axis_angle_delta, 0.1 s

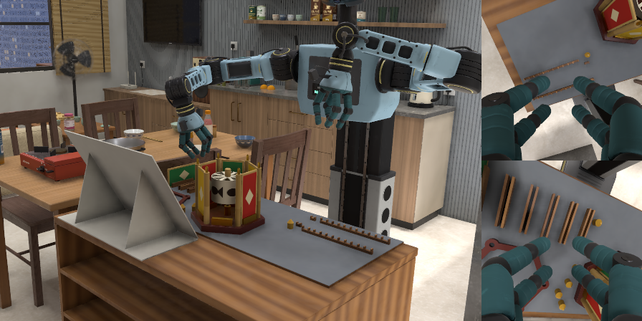R 408 -314 162, -24 19 -95, -31 91 26, 22, tips 18 -19 131, 19 19 131, -19 19 131, -19 -19 131. L 409 186 334, 16 -6 -98, -35 -94 0, 24, tips 19 20 131, 19 -20 131, -19 -20 131, -19 20 131. Base. Camera 1582 962 590, -71 -66 -25, -68 73 2

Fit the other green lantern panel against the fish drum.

right position: 0.6 -5.9 -3.9; rotation: -0.47 0.41 -0.78 9.0; gripper: 2.2; thumb: 0.0 0.0 0.0; index: 0.0 0.0 0.0; middle: 0.0 0.1 0.0; ring: 0.0 0.0 0.0
left position: 0.0 0.0 0.0; gripper: 2.4; thumb: 0.0 -0.1 0.0; index: 0.0 0.0 0.0; ring: 0.0 0.0 0.0
base: 0.0 0.0 0.0
